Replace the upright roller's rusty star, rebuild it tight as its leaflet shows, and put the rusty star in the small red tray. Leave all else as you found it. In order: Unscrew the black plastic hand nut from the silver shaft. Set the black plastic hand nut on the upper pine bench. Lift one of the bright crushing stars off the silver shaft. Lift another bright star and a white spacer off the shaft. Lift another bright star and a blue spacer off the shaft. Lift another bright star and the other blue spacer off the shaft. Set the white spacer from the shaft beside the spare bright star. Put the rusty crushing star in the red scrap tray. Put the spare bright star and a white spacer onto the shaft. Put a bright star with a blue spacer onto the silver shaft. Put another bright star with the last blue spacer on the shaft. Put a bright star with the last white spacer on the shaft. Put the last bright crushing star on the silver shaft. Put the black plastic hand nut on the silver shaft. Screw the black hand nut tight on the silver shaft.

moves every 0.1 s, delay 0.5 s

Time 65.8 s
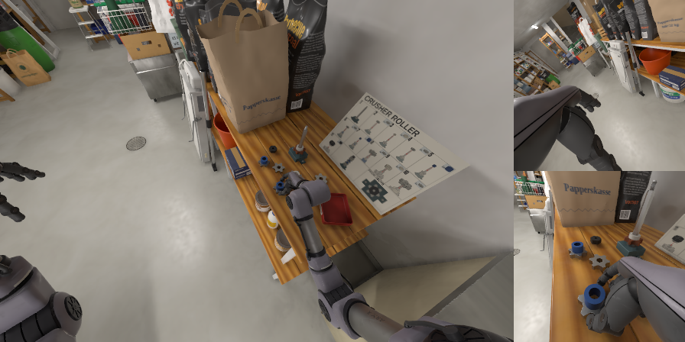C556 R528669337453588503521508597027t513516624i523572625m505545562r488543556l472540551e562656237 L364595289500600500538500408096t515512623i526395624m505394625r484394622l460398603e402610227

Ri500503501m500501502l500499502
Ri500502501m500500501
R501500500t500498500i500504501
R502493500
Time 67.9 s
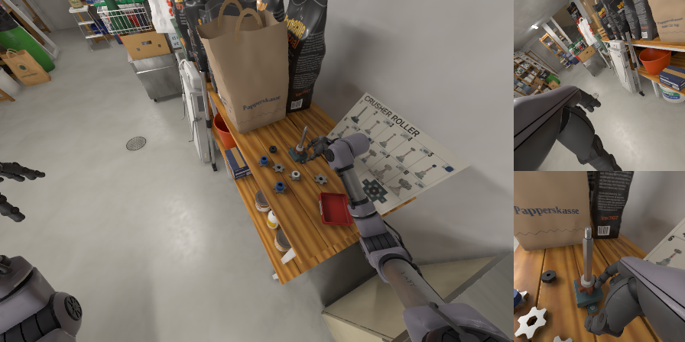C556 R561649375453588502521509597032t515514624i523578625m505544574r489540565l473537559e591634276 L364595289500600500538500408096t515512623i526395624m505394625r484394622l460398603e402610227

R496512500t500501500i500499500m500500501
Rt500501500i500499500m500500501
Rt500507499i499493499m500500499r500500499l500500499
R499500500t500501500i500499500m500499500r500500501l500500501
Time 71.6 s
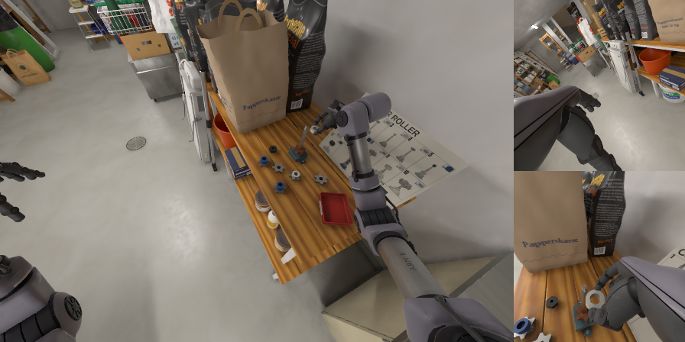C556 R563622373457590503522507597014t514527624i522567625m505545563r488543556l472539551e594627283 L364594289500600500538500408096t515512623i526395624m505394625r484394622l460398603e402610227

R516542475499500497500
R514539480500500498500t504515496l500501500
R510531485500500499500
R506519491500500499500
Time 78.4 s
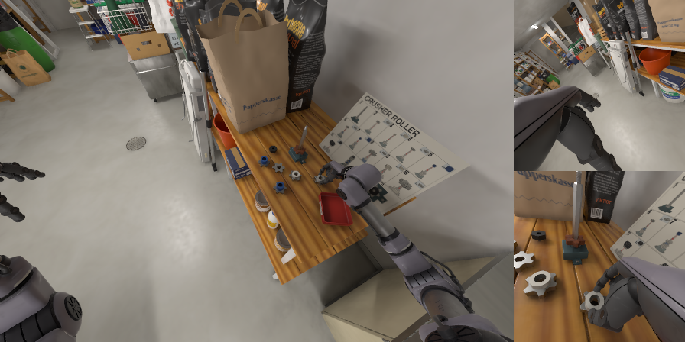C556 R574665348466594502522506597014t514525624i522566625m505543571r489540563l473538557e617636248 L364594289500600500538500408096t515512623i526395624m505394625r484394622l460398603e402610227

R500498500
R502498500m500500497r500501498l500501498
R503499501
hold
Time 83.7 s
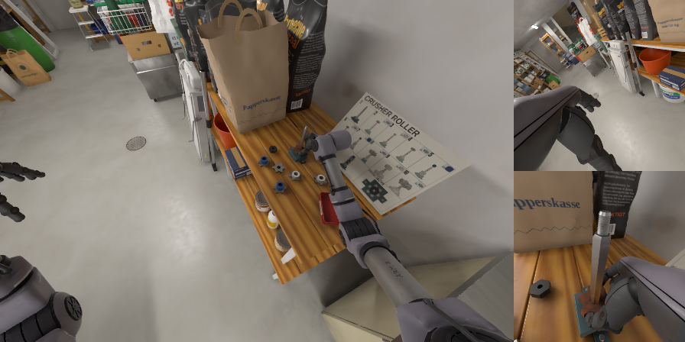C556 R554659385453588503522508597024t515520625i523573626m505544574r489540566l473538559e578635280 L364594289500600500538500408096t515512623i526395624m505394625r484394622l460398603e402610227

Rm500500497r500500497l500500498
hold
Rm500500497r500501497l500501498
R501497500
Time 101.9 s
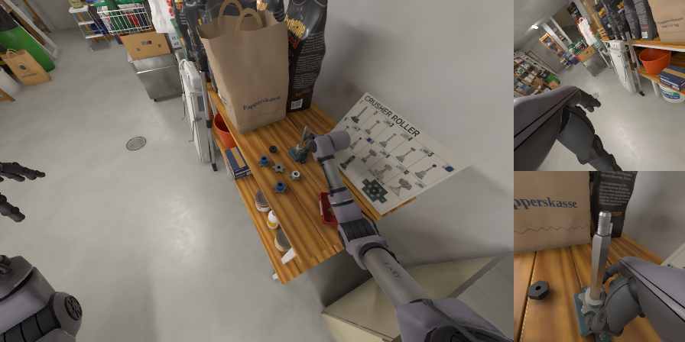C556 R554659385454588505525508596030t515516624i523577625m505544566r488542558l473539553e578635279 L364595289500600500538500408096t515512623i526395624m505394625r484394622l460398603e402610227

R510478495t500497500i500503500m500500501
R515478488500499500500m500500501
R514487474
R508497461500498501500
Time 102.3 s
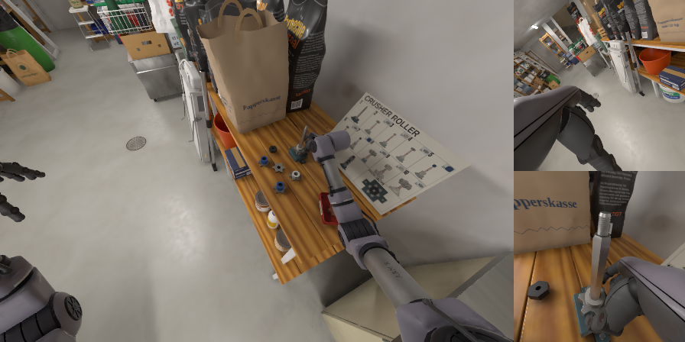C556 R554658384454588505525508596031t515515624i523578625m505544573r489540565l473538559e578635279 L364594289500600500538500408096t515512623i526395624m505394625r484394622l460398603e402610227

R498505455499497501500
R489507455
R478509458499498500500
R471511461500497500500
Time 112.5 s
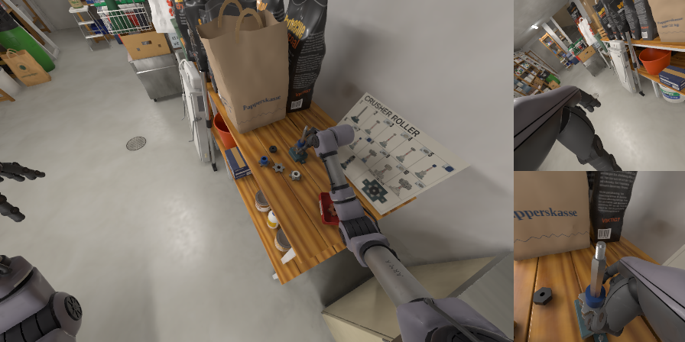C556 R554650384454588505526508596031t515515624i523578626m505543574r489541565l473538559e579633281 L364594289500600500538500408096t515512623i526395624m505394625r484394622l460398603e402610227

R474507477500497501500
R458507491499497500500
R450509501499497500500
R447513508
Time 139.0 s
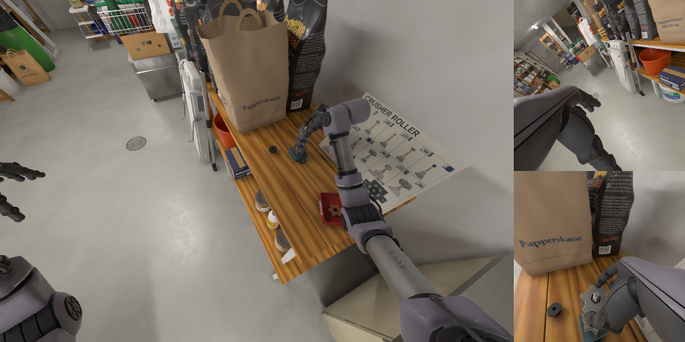C556 R553628384453588504522508597025t514520624i523576626m505545563r488543555l472540551e578626288 L364595289500600500538500408096t515512623i526395624m505394625r484394622l460398603e402610227

Rm500500507r500497506l500499504
Rm500500506r500498506l500499505
R500499500t500499500i500502500m500500505r500500505l500499504
R501492500i500502500m500499504l500499503
R503485500r500500502l500500502
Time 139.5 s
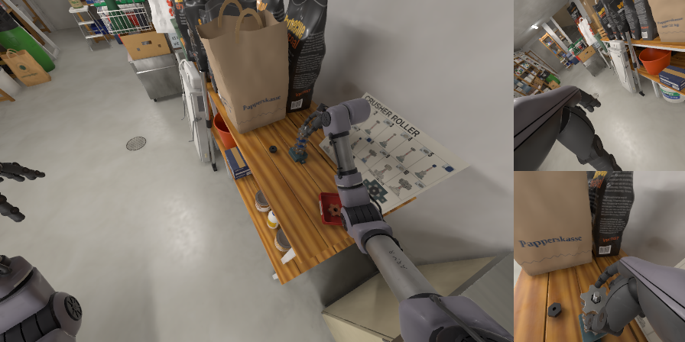C556 R553628384453588504522508597031t515516624i523579626m505544564r488542557l472539552e578626288 L364595289500600500538500408096t515512623i526395624m505394625r484394622l460398603e402610227

R506480500500500499500t500498500i500501500l500500501
R505482501499500498500i500501500
R491493506499500495500
R475506510499499492500
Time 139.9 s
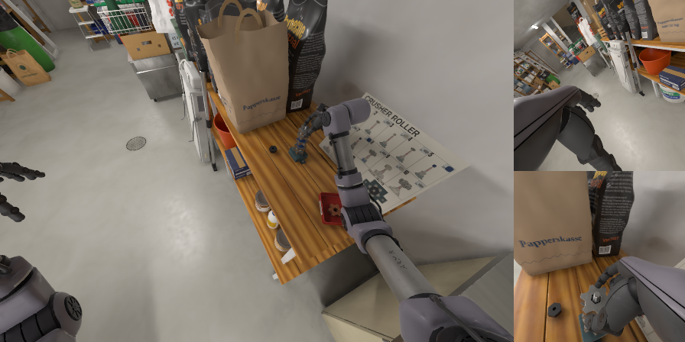C556 R553627384453588504522508597030t515515624i523578626m505544572r489540565l473538558e578625289 L364595289500600500538500408096t515512623i526395624m505394625r484394622l460398603e402610227

R461516512499499490500
R457520514500499488500
R456523514500499487500
R457527512499498487500
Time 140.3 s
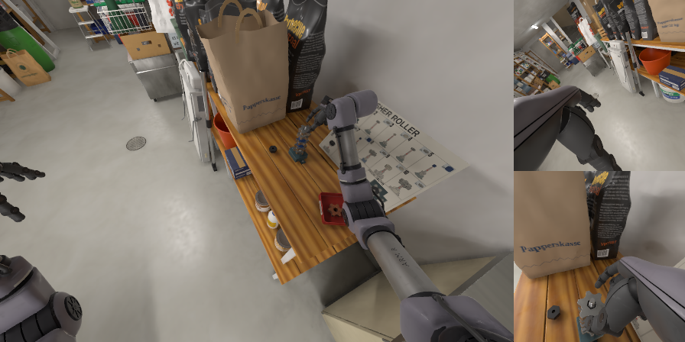C556 R555620385455589503523508597032t514514624i523579626m505543574r489540566l473538559e576621292 L364595289500600500538500408096t515512623i526395624m505394625r484394622l460398603e402610227

R462534508499498486500
R469540504500499486500
R478544500500499487500
R484545497500499488500
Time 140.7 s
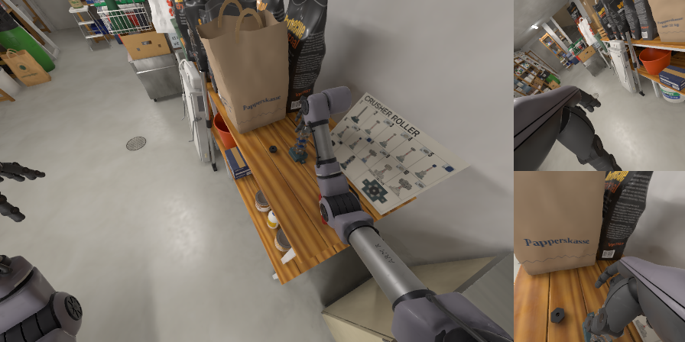C556 R539627390469595502522505597033t515513624i523579626m505543574r489540566l473538559e554618294 L364594289500600500538500408096t515512623i526395624m505394625r484394622l460398603e402610227

R490536496500499491500
R494523497500500495500
R497511499500500498500
R499505500500500499500
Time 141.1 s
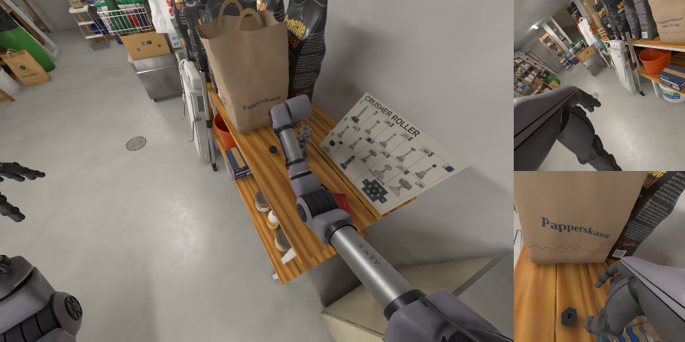C556 R525641393488599500521502598033t515513624i523579626m505543574r489540566l473538559e540616291 L364595289500600500538500408096t515512623i526395624m505394625r484394622l460398603e402610227

hold
hold
R500500500
hold
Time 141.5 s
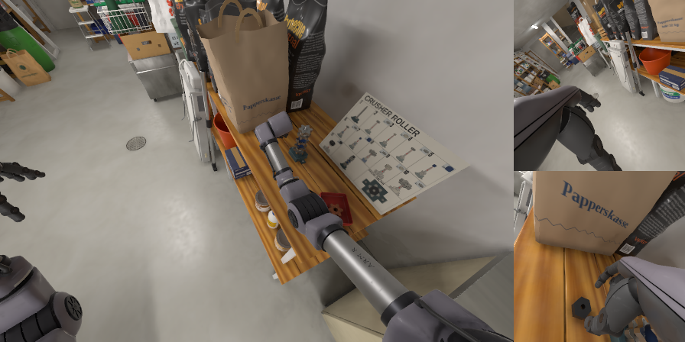C556 R522654391499600500520500598033t515513624i523579626m505543574r489540566l473538559e537617289 L364594289500600500538500408096t515512623i526395624m505394625r484394622l460398603e402610228

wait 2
R500505500
R500511500t501502500i500498500
R500520500t501504500i500497500
R500525500t501513499i499488499m500500498r500500498l500500499
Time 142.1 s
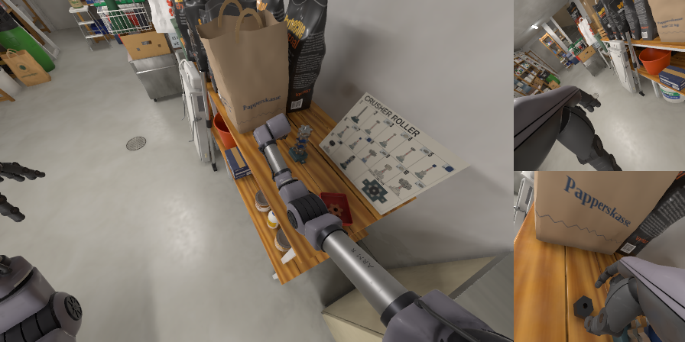C556 R522655391500600500520500598033t515513624i523579626m505543574r489540566l473538559e537617289 L364594289500600500538500408096t515512623i526395624m505394625r484394622l460398603e402610227

R500521500t500502500i500498500m500501500r500501500l500500501
R500514500r500500501l500500501
R500506500r500500501
Ri500502500m500500501
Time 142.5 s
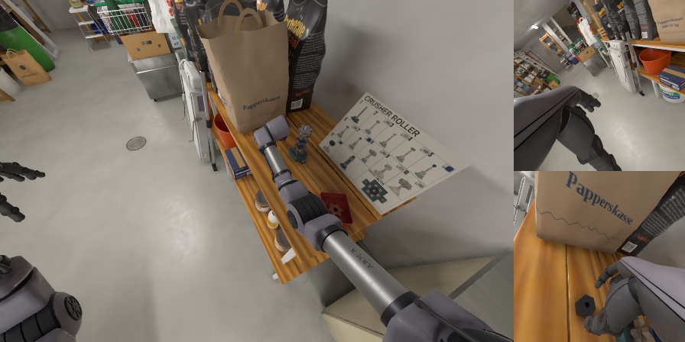C556 R522660392500600500520500598030t515515624i523578626m505543574r489540566l473538559e537618289 L364594289500600500538500408096t515512623i526395624m505394625r484394622l460398603e402610227

R500500500
Rt500502500i500498500
Rt500505500i500495500
Rt500505500
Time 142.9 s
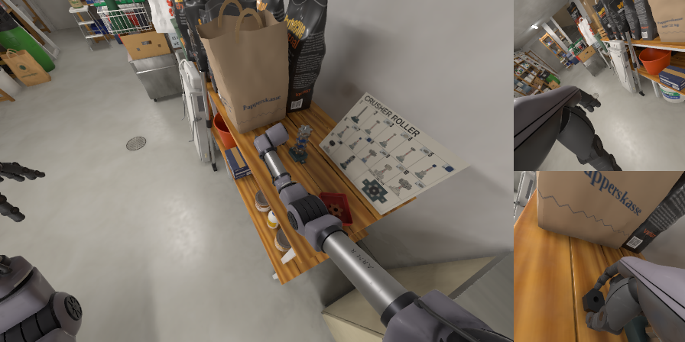C556 R522667391500600500520500598027t515518624i523575626m505544574r489540566l473538560e537619289 L364595289500600500538500408096t515512623i526395624m505394625r484394622l460398603e402610227

Rt500505500i500495500
Rt500504500i500495500
Rt500499500i500499500
Rt501510498i499489497m500500499r500500499l500500498
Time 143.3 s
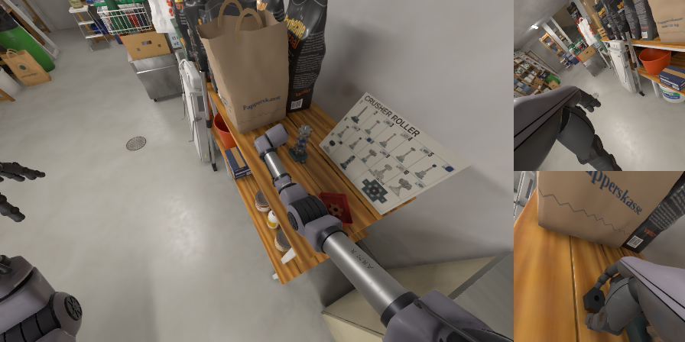C556 R522667391500600500520500598025t515519624i523574626m505544574r489540566l473538560e537619288 L364594289500600500538500408096t515512623i526395624m505394625r484394622l460398603e402610227

Rt502521494i498480493m500500497r500500497
Rt503529491i498474490l500500497
Rm500500497r500500497
Rt505528491i498473490m500500497r500500497l500500498
Rm500500497l500500498
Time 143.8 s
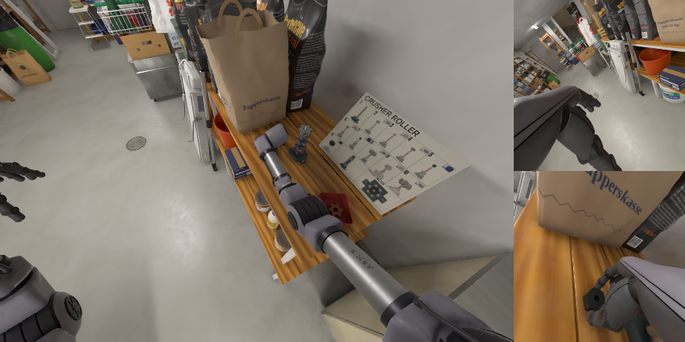C556 R522667391500600500520500598020t515522624i523570626m505544574r489540566l473538560e537619288 L364594289500600500538500408096t515512623i526395624m505394625r484394622l460398603e402610227

Rm500500497r500500497l500500498
R500498500
R500492500m500500497r500501497l500501498
R501484500
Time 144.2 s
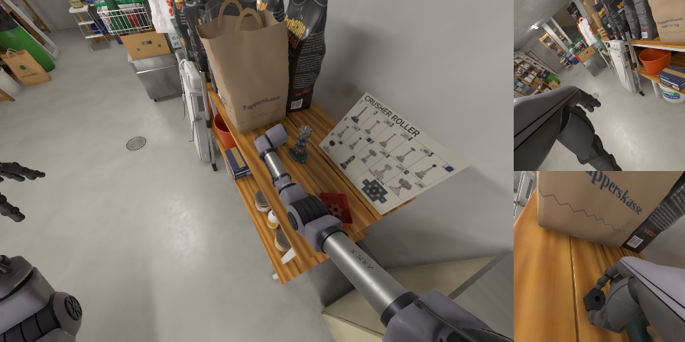C556 R522667391500600500520500598017t512524624i522568625m505544571r489540563l473538557e537619288 L364594289500600500538500408096t515512623i526395624m505394625r484394622l460398603e402610227

R505471500500497500500t507527491m500500497r500501498l500501498
R510459499500493499500
R515453497500489500500
R517452496500487500500m500501498r500501499l500501498
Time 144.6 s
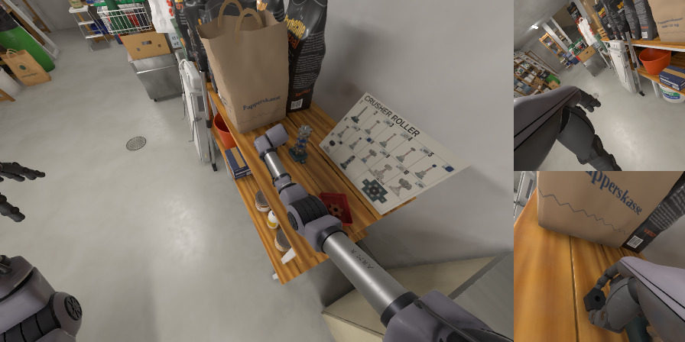C556 R522666391500600500520500598017t512524624i522568625m505544567r489540559l473538555e537619288 L364594289500600500538500408096t515512623i526395624m505394625r484394622l460398603e402610227

R519453496499486500500
R519453496499486500500
R519453496499486500500
R519453496500486500500
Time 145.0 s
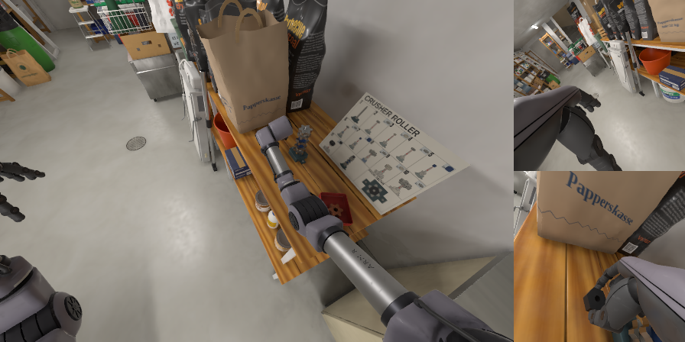C556 R525652391500600500513500599017t514524624i522569625m505544564r488541557l473539552e540620289 L364594289500600500538500408096t515512623i526395624m505394625r484394622l460398603e402610227

R521455497500487500500
R523462496499488500500
R528479494499491500500
R532496492
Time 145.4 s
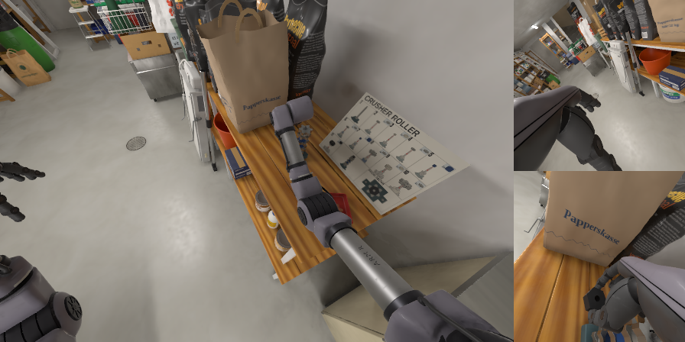C556 R533632389500600500493500600017t514524624i522569625m505545562r488542556l472540551e547617293 L364595289500600500538500408096t515512623i526395624m505394625r484394622l460398603e402610227

R527506493
R520506496500499500500
R510504498
hold
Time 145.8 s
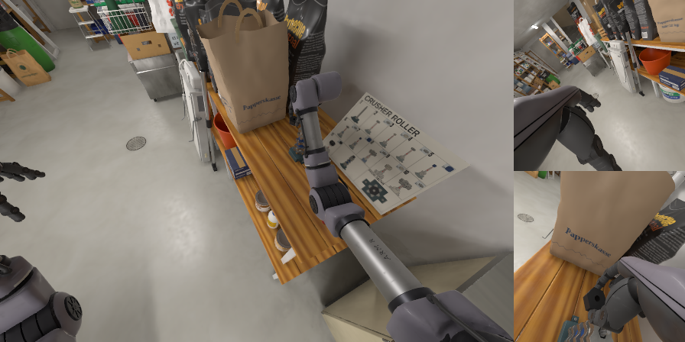C556 R542614388500600501474500597017t514524624i522569625m505545562r488542556l472540551e557611298 L364594289500600500538500408096t515512623i526395624m505394625r484394622l460398603e402610227

hold
hold
R500504500
R501507500
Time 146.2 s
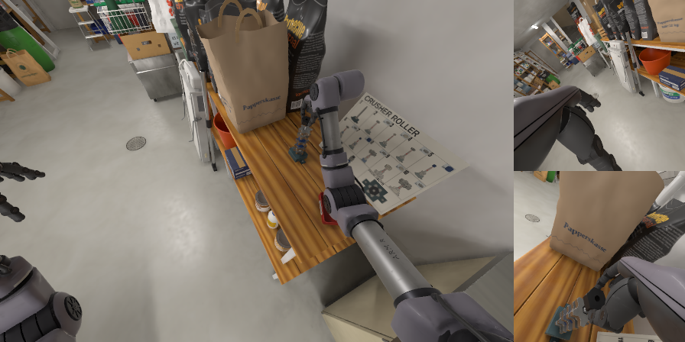C556 R552616385501600500472500596017t514524624i522569625m505545562r488542556l472540551e565615297 L364594289500600500538500408096t515512623i526395624m505394625r484394622l460398603e402610227

R501509500
R500508500t507527491r500501500
R500508500
R500506500
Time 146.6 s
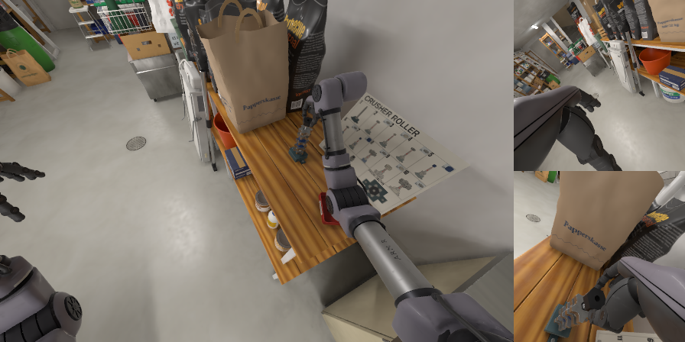C556 R553617385501600500472500596017t514524624i522569625m505545562r488542556l472540551e565615297 L364594289500600500538500408096t515512623i526395624m505394625r484394622l460398603e402610227

R500504500
R500503499
hold
hold
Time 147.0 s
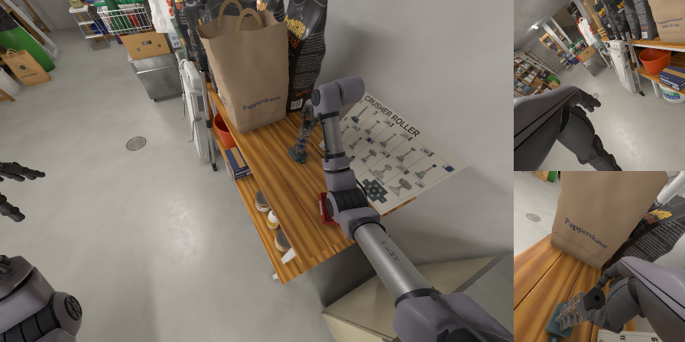C556 R553621385501600500472500596017t515524624i522569625m505545562r488543556l472540551e566617296 L364594289500600500538500408096t515512623i526395624m505394625r484394622l460398603e402610227

R500503499499508500500
R500503499499518500500
R500503498500528500500
R500503498500535500500
R499503498499539500500
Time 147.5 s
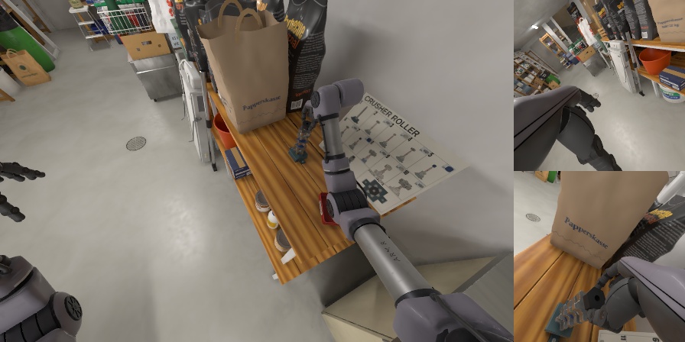C556 R553621385500600501472499596017t515524624i522569625m505545562r488543556l472540551e566617295 L364595289500600500538500408096t515512623i526395624m505394625r484394622l460398603e402610227

R499503498499540500500
R499503498500540499500
R499503498500540499500
R498503498499539499500
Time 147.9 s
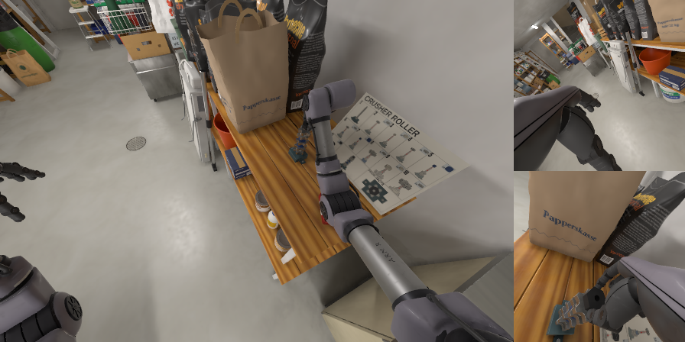C556 R553621385500600500508500600017t515524624i522569625m505545562r488543556l472540551e559618294 L364595289500600500538500408096t515512623i526395624m505394625r484394622l460398603e402610227

R498503498499540499500
R498503498499541499500
R498503498500538500500
R499503499500531500500
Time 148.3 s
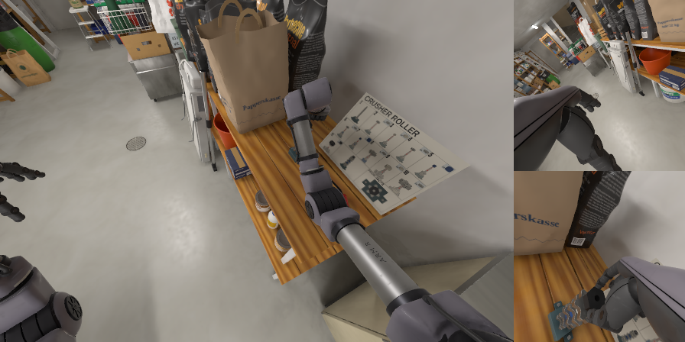C556 R553621384499600501562500579017t515524624i522569625m505545562r488543556l472540551e548614295 L364594289500600500538500408096t515512623i526395624m505394625r484394622l460398603e402610227

R499503499499523499500t504521494i498479493
R499502498499513499500t501507499i499493499
Rt501500500i500501500
Rt500499500
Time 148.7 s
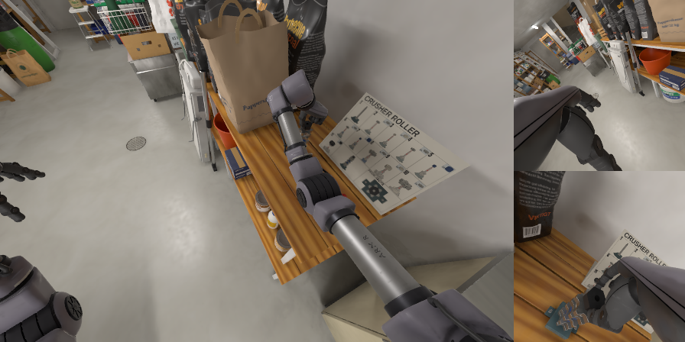C556 R552621384500600501595500532017t515525624i522569625m505545562r488543556l472540551e541600300 L364595289500600500538500408096t515512623i526395624m505394625r484394622l460398603e402610227

R500503499
Rt500499500i500500499
Rt500497500i500502500
Rt500493500i501507500m500499503r500499503l500499502
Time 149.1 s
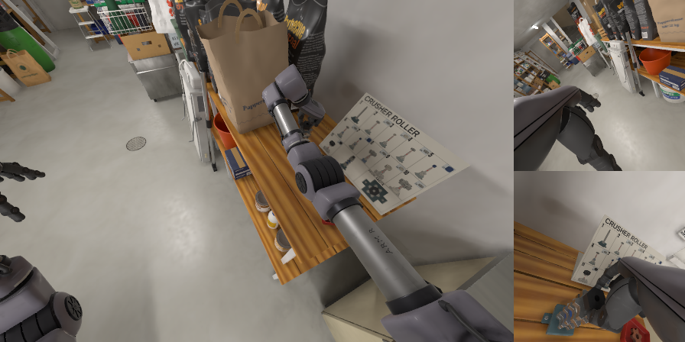C556 R552621384500600500599499511019t515523624i523570626m505545562r488543556l472540551e539591302 L364595289500600500538500408096t515512623i526395624m505394625r484394622l460398603e402610227

Rt500492500i501509500m500498507r500498506l501498505
Ri501505500m500499509r500497507l501498506
Rt500498500r500498506l500499505
Rm500500505r500499504l500500504
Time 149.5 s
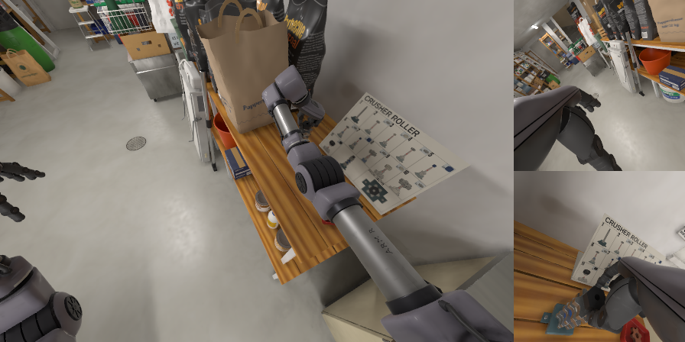C556 R552622384501600500599500511022t515522624i523572625m505545562r488543556l472540551e539591302 L364594289500600500538500408096t515512623i526395624m505394625r484394622l460398603e402610227

Ri500499500m500500503
hold
hold
R506498502500492501500
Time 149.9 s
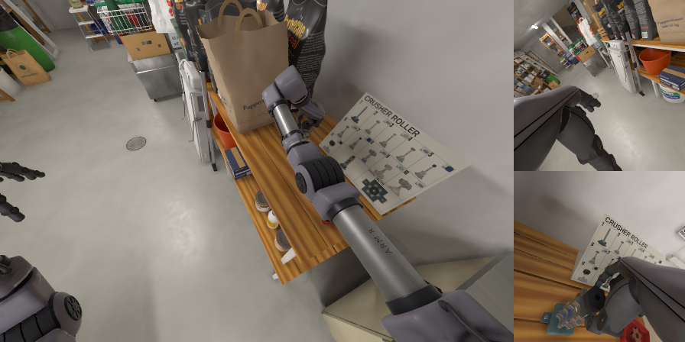C556 R552622384501600500599500511032t515514624i523579625m505543571r489540563l473538557e539591302 L364594289500600500538500408096t515512623i526395624m505394625r484394622l460398603e402610227

R511496506500484501500
R509497512500483500500
R504499517500487500500
R506499519501490500500
R511499517501491500500t502506500
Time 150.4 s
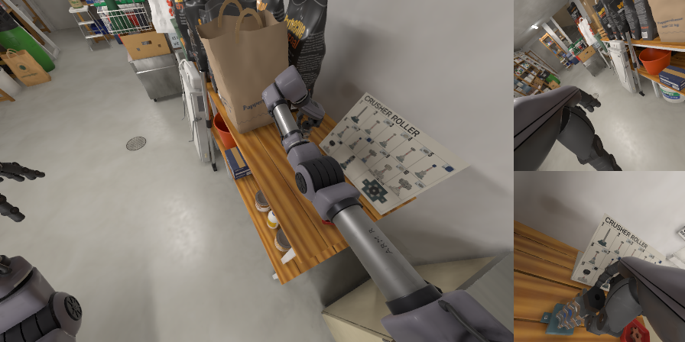C556 R552622384500600500599500513031t515514624i523578625m505543574r489540565l473538559e540593302 L364594289500600500538500408096t515512623i526395624m505394625r484394622l460398603e402610227

R516500512500491500500t501509500
R520500506500490499500t500511500
R519501498501490499500t497512500
R515502490500490500500t494509500
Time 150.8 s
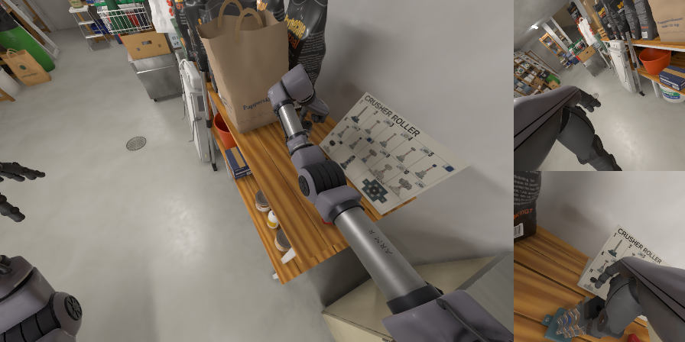C556 R555621389500600499594501534037t514509624i523578625m505543574r489540565l473538559e543592303 L364594289500600500538500408096t515512623i526395624m505394625r484394622l460398603e402610227

R506503485499490500500t492502500
R498502484500490500500t493497500
R491502485500490500500t494494500
R486502487499490500500t497490500
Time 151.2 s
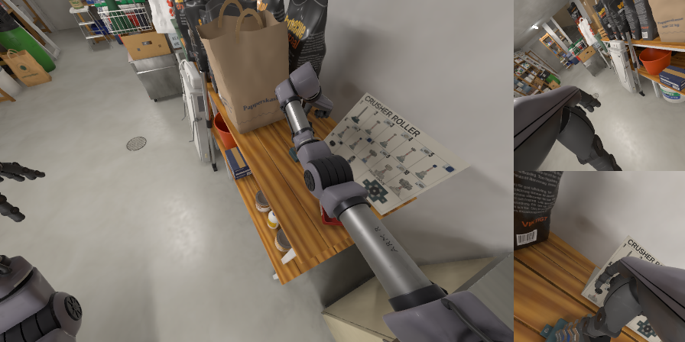C556 R561620394500600500588500547031t522515624i523578625m505543574r489540565l473538559e547595303 L364594289500600500538500408096t515512623i526395624m505394625r484394622l460398603e402610227

R481502493499490500500t499488501
R478502500500490501500t502489501
R479501508500490501500t504491501
R483500514500490500500t506495500
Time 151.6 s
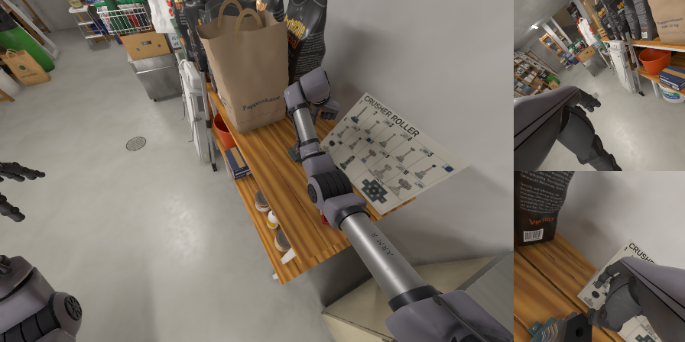C556 R563620388500600501581499559021t513525624i523578625m505543574r489540565l473538559e550607299 L364595289500600500538500408096t515512623i526395624m505394625r484394622l460398603e402610227

R490500519500490500500t507499500
R498500520500490500500t506503500
R505500519501490500500t505506500
R510500515501491500500t502509500
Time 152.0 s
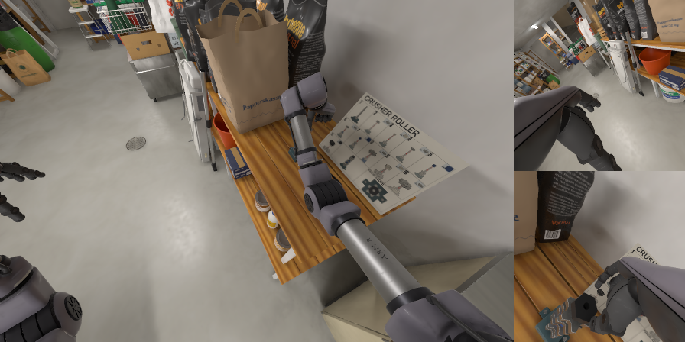C556 R556621386500600500571500571033t509513624i523578625m505543574r489540565l473538559e547610297 L364595289500600500538500408096t515512623i526395624m505394625r484394622l460398603e402610227

R515499510501491500500t500510500
R517500503501490500500t497511500
R516501494500490500500t495507500
R513502487499490500500t493501500
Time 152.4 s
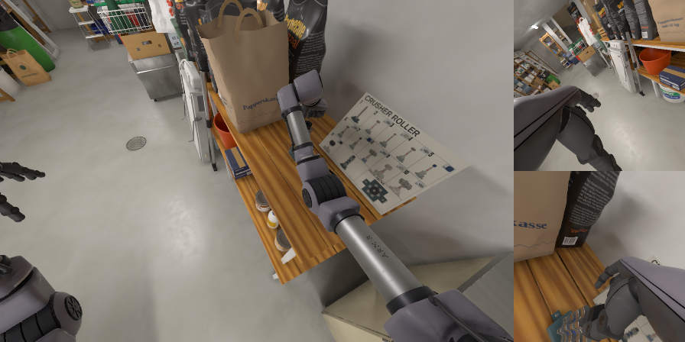C556 R552621394500600499559500581041t517505624i523578625m505543574r489540565l473538559e547604300 L364594289500600500538500408096t515512623i526395624m505394625r484394622l460398603e402610227

R505503483500490500500t492495501
R498504481500490500500t493491501
R489504482499489500500t495488501
R483503486499489500500t499486501
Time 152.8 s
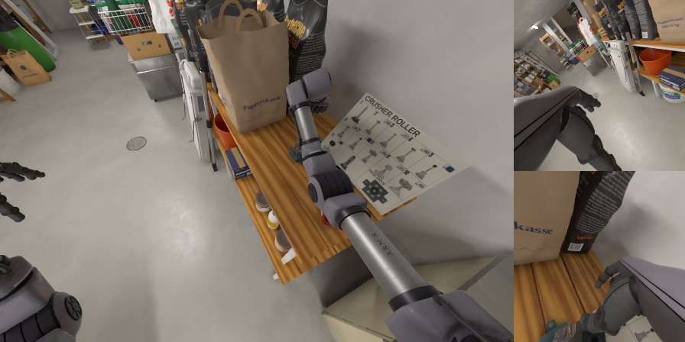C556 R558621397500600500547500588026t522520624i523578625m505543574r489540565l473538559e553605300 L364594289500600500538500408096t515512623i526395624m505394625r484394622l460398603e402610227

R479502492500490501500t502488501
R478502499500491501500t505492500
R480501507500491500500t507497500
R484500514500490500500t506501500
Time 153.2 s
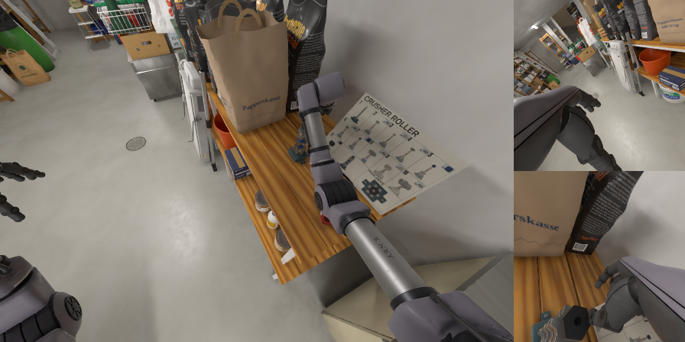C556 R559621391500600501534499594022t512523623i523578625m505543574r489540565l473538559e557613297 L364595289500600500538500408096t515512623i526395624m505394625r484394622l460398603e402610227

R491500517500490501500t506505501
R498499519500491501500t504508501
R505499517500491500500t502510500
R511500513500490500500t499511500
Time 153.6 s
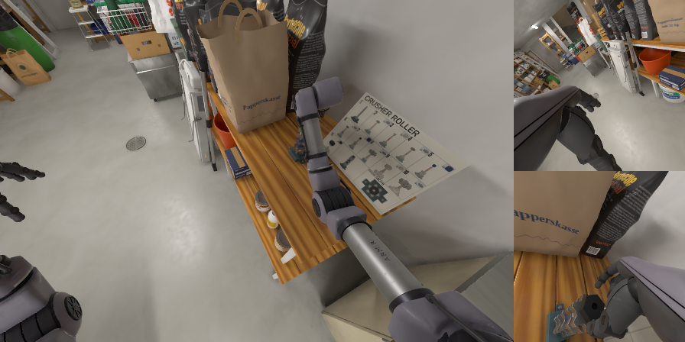C556 R551621389500600500519500598039t511507624i523578625m505543574r489540565l473538559e554614296 L364595289500600500538500408096t515512623i526395624m505394625r484394622l460398603e402610227

R516500506501490500500t496509500
R518501499501490499500t494504500
R515502490500490499500t492499500
R511503484499490500500t493494500
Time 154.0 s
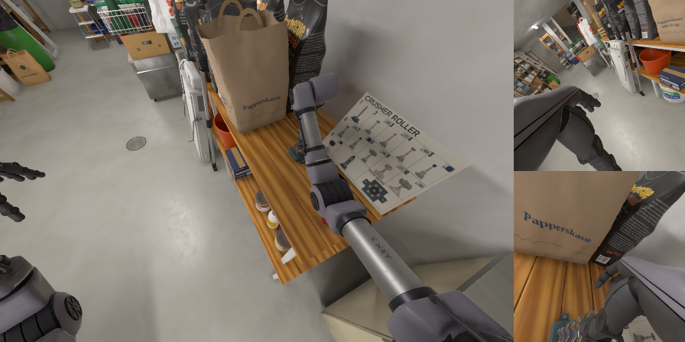C556 R547621396499600500505500600039t519507625i523578625m505543574r489540565l473538559e554607300 L364594289500600500538500408096t515512623i526395624m505394625r484394622l460398603e402610227

R505504480499490500500t495490501
R497504479500489500500t498486501
R489503481500490501500t501486501
R483502485499490501500t505488500
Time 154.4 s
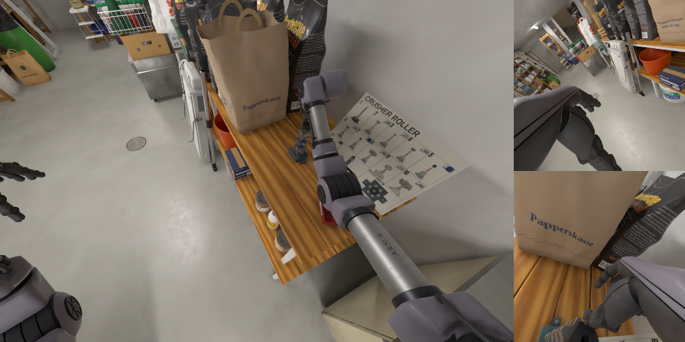C556 R553621398500600500490500600022t519524624i523578625m505543574r489540565l473538559e560607300 L364594289500600500538500408096t515512623i526395624m505394625r484394622l460398603e402610227

R479501493499490500500t507494500
R479501500500490500500t507499500
R481500507500490501500t506503501
R485500512500491500500t504507501
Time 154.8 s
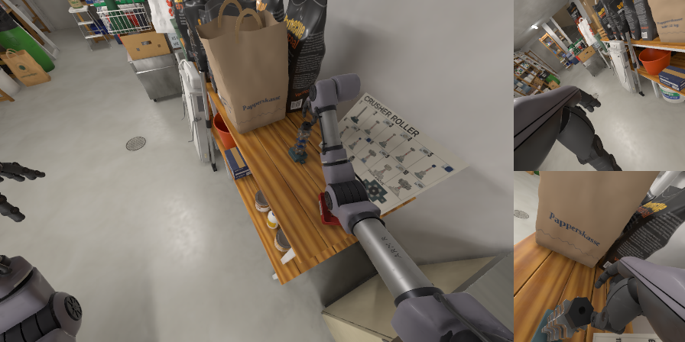C556 R554621391501600501475499597029t509517624i523578625m505543574r489540565l473538559e565614297 L364595289500600500538500408096t515512623i526395624m505394625r484394622l460398603e402610227

R491500516500491500500t502509501
R498500517500490500500t499512500
R507500514500490500500t497511500
R514500510500490500500t495507499
